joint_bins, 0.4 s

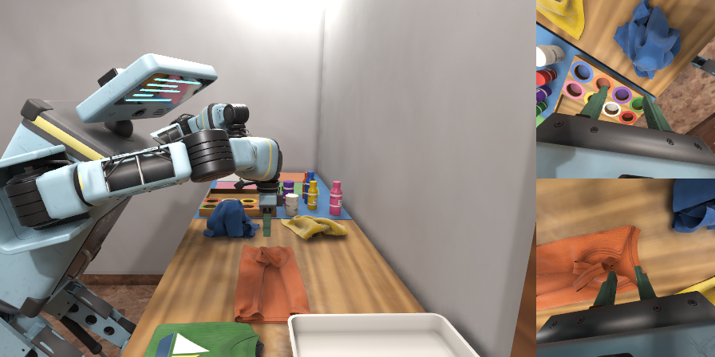R joints 139 -3 -108 71 -69 78 69, 534 65 72, 0 -1 -100, 0 100 -1, 32. L joints 152 69 -98 116 107 -102 -22, 430 350 191, 0 0 -100, -94 -34 0, 60. Torso joints 305. Base. Camera 495 -943 455, 4 98 -22, 100 -4 2

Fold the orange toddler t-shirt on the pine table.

118 123 123 123 123 120 130 74 128 128 128 128 128 128 128 140 128 128 128 128
